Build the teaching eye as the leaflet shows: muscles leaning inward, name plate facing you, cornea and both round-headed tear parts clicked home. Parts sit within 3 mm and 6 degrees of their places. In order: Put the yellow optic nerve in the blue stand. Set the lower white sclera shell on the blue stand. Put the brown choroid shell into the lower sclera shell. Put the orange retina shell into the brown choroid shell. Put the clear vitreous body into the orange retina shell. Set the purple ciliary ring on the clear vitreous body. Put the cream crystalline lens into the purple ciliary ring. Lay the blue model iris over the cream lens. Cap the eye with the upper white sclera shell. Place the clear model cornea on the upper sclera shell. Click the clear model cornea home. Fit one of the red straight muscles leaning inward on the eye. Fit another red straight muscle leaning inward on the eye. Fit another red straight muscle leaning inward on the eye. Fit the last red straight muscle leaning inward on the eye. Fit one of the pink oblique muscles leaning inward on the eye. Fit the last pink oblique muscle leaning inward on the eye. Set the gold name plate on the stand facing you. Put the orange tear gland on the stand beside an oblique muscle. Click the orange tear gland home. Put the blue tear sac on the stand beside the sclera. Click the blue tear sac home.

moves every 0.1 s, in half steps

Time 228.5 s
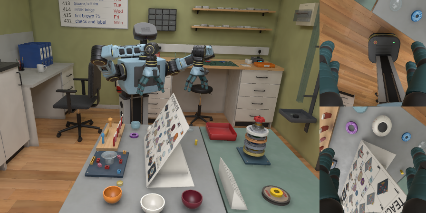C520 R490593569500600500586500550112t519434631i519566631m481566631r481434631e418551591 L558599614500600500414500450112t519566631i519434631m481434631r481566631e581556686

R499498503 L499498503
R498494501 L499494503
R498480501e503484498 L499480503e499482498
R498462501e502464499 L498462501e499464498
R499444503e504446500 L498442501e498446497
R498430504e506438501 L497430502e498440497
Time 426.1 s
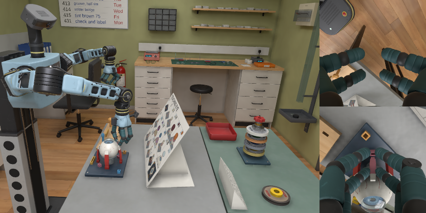C520 R461634502497600497571500429006t519489632i519511631m481511631r481489631e406555458 L421608643500600500565500576020t519518609i519482609m481482609r481518609e360570686

R500528500m500491496
R497520499
R497510499
R497508499m500491496r500510496
R497510499
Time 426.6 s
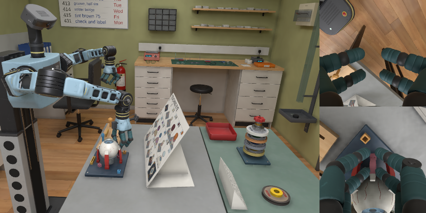C520 R461638502497600497571500429006t519489632i519511631m481511631r481489631e406557458 L421608643500600500565500576020t519518609i519482609m481482609r481518609e360570686

R499514498
R499512498
hold
hold
R497500499m500490496
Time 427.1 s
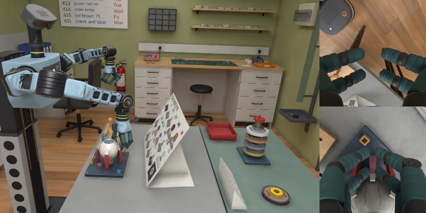C520 R461640502497600497571500429006t519489632i519511631m481511631r481489631e407558459 L421608643500600500565500576020t519518609i519482609m481482609r481518609e360570686

hold
Rr500511495
Rt500495500i500505500m500496497r500505496
Ri500506500m500497497r500504496
Ri500505500m500498497r500503497
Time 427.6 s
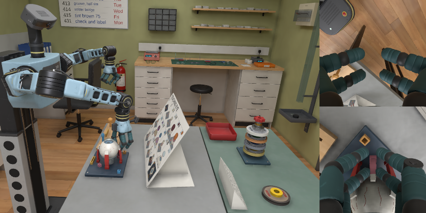C520 R461641502497600497571500429012t519486632i519514631m481512630r481488630e407558459 L421608643500600500565500576020t519518609i519482609m481482609r481518609e360570686

Rm500498498r500502498
Rt500499499m500499498r500501498
Rm500500499r500500499
Rr500500499
Rm500501500r500499500
Rm500501501r500498501
Rm500502502r500498502
Rm500503502r500497502
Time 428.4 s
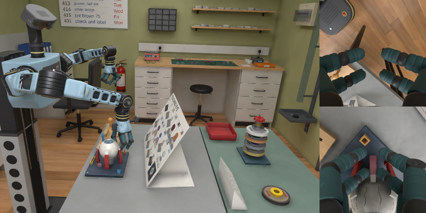C520 R461640502497600497571500429017t519484631i519517631m481514630r481486630e407558459 L421608643500600500565500576020t519518609i519482609m481482609r481518609e360570686

hold
hold
hold
hold
hold
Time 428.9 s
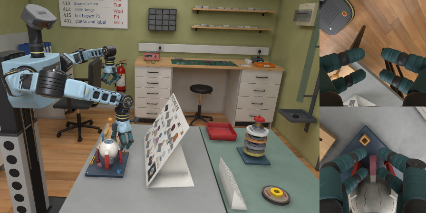C520 R461640502497600497571500429017t519484631i519517631m481516631r481484631e407558459 L421608643500600500565500576020t519518609i519482609m481482609r481518609e360570686

hold
hold
hold
hold
hold
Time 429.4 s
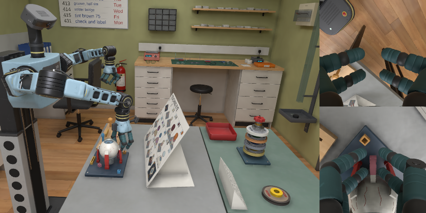C520 R461640502497600497571500429017t519484631i519517631m481516631r481484631e407558459 L421608643500600500565500576020t519518609i519482609m481482609r481518609e360570686

R506484506t500499500m500501500r500499500
R510468513500496500500
R507442522500478500500
R496428531500456500500e500470512
R480432543501424502500e500470512
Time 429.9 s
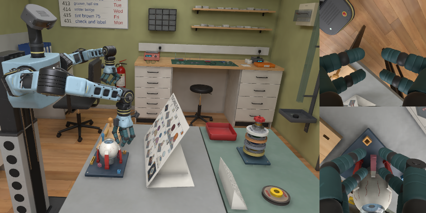C520 R462634505498600497577500436018t519483631i519517631m481517631r481483631e407555460 L421608643500600500565500576020t519518609i519482609m481482609r481518609e360570686

R468448555501400502500e504478514
R463468561501384502500e507488515
R461482562501376502500e509494515
R462492557501374502500e509498515
R464496555502372503500e511504514
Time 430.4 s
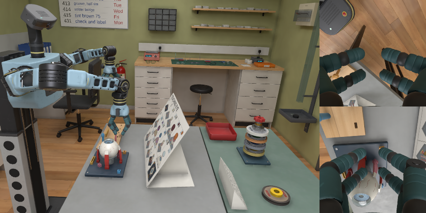C520 R456627516500600496600501503018t519483631i519517631m481517631r481483631e408552462 L421608643500600500565500576020t519518609i519482609m481482609r481518609e360570686

R463500554502372503500e511506514
R463500554502372503500e512506516
R462502557504372502500e513508518
R461504559504372502500e514508519
R459508563504374502500e518512524
